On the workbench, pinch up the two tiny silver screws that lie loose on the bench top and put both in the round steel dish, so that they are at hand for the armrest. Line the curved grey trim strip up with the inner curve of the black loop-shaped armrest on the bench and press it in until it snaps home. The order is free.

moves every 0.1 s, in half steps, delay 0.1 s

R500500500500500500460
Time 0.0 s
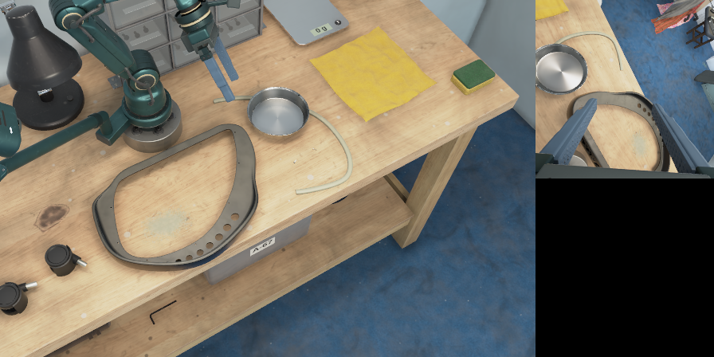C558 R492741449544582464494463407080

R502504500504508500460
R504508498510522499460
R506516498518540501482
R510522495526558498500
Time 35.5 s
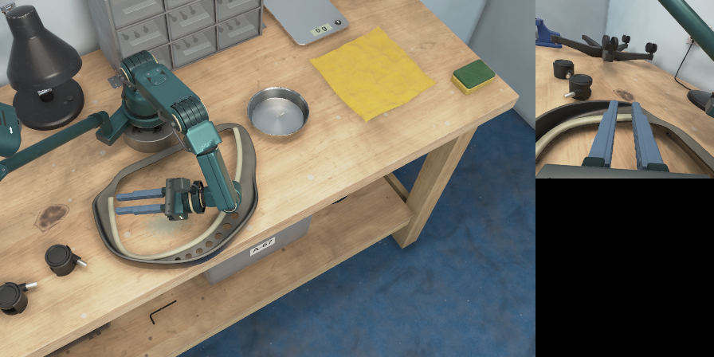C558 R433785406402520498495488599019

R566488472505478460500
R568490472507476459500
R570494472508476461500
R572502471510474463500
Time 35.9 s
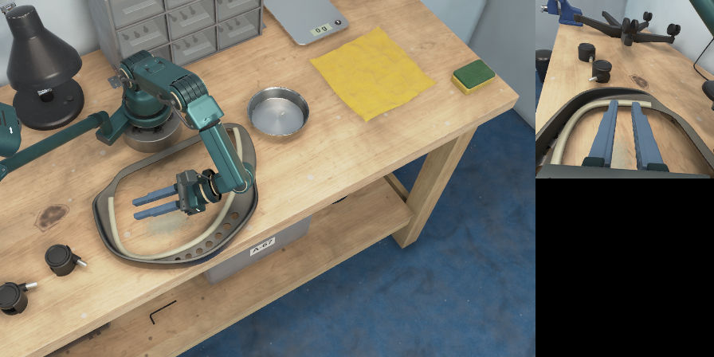C558 R444783401410542488481487597019

R576510471512472465500
R578520471514468467500
R580526471514468469500
R582530473514466471500
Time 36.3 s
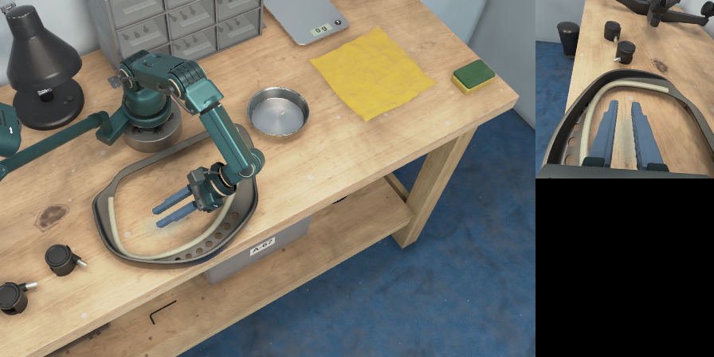C558 R455784397423560478464487592019

R580532473514468473500
R571538478512470475500
R557540482511476479500
R539542489507482486500
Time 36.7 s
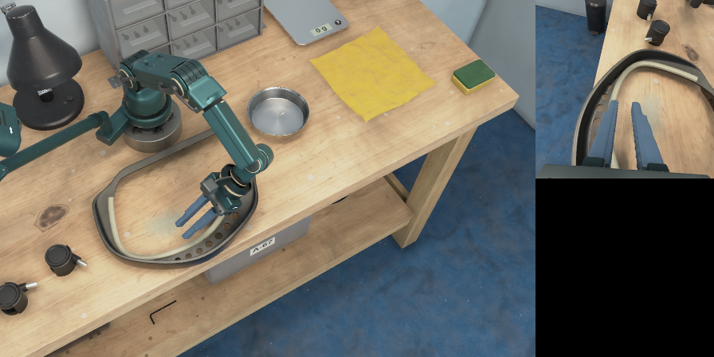C558 R469790392439573470444487582019

R524542496
R510536499502494496500
R504526502
R500516502
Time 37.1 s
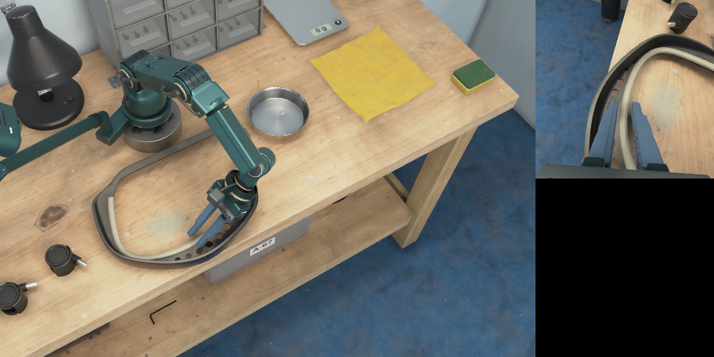C558 R473795391444577469439488578019

hold
hold
hold
hold
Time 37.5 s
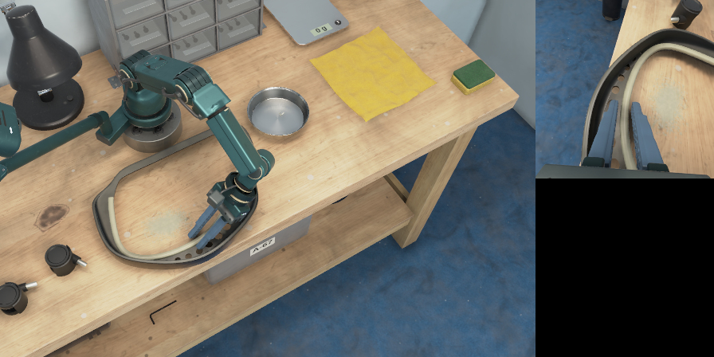C558 R473797392445577468439488578019

hold
R500498498
hold
R500498498500500500497
R500498500500500500496
hold
R500500500500500500497
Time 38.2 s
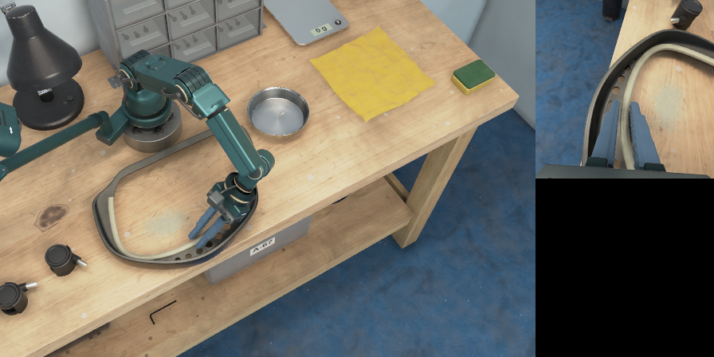C558 R473797391445577468439488578015

hold
R500500500500500500497
hold
hold
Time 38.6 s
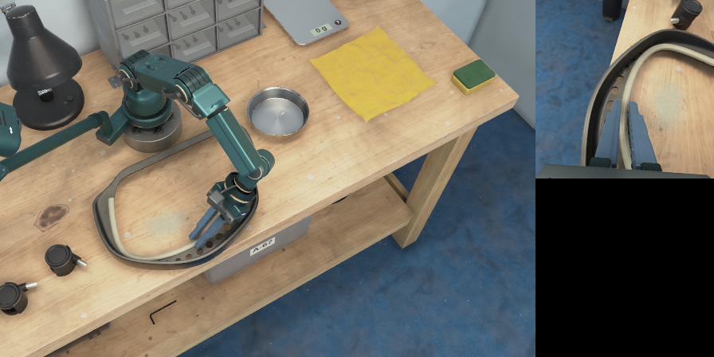C558 R473797391445577468439488578011

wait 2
R500500500500500500496
R500498500500500500509
hold
R500496500
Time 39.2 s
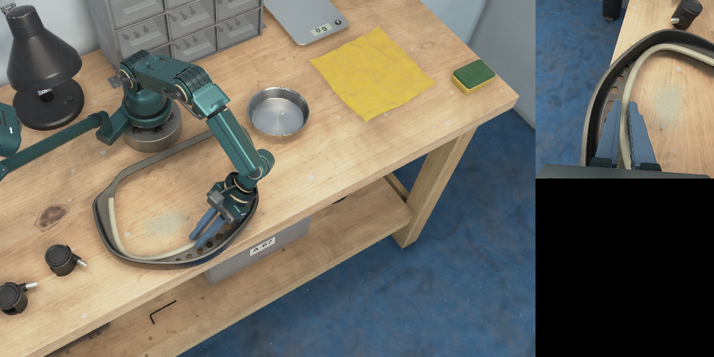C558 R473797391445577468438488578010

hold
hold
hold
hold
hold
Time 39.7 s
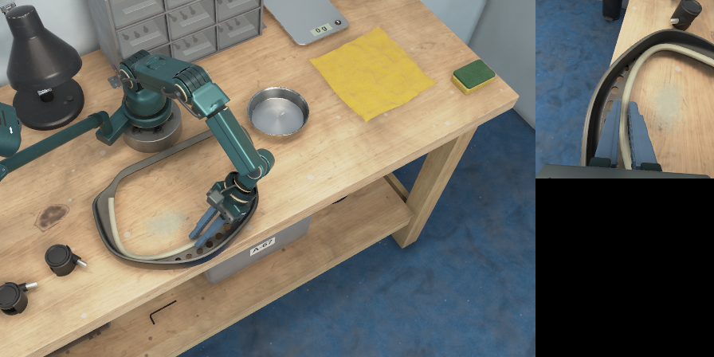C558 R473797391445577468439488578011

hold
R502500500500500500515
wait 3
R500496500
R500492500
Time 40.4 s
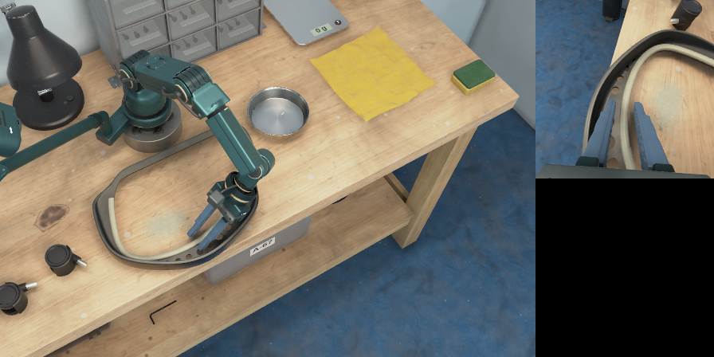C558 R473797391445577468439488578026

R500478498
R502462498
R506440498
R510416501
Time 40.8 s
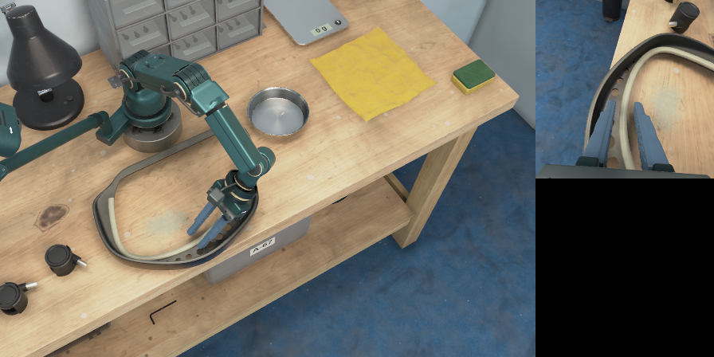C558 R473794391445577468439488578026

R514396505
R519380509
R519380509
R517392509
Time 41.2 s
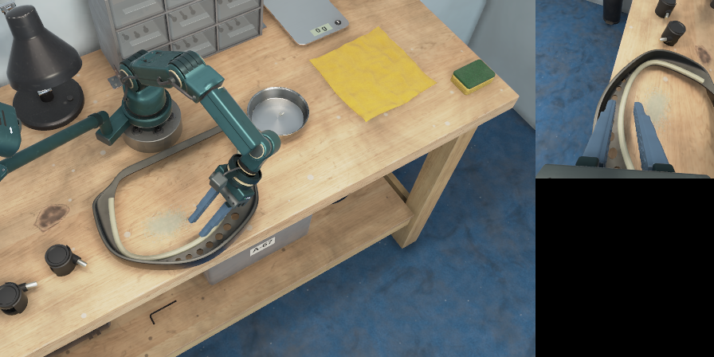C558 R475779391445577468438488578026

R511418509
R506452508
R502478504
hold
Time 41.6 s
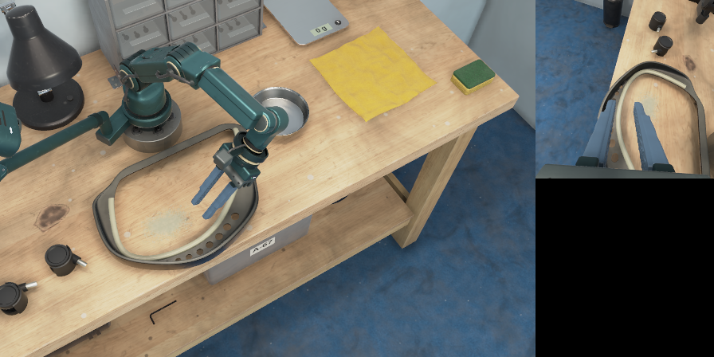C558 R477764393445577468438488578026

hold
hold
hold
hold
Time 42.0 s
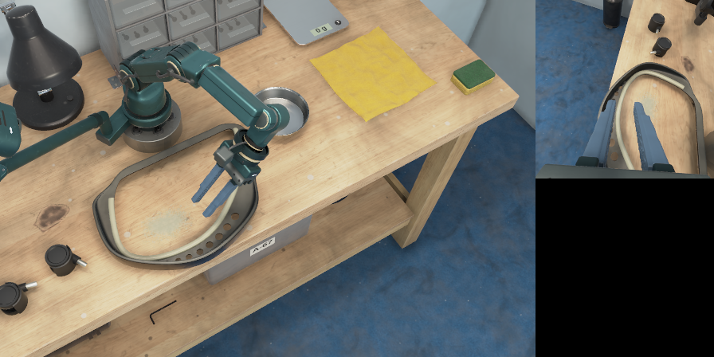C558 R478763393445577468439488578026

hold
hold
hold
hold
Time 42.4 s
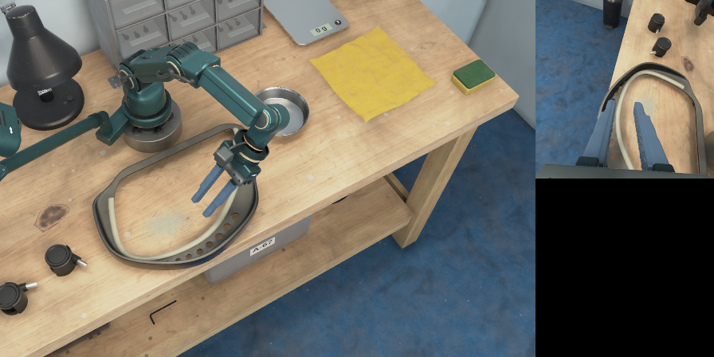C558 R478764393445577468439488578026

hold
hold
hold
hold
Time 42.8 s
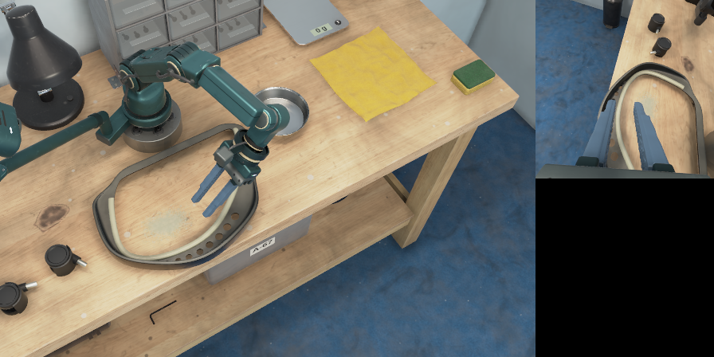C558 R478764393445577468439488578026

done
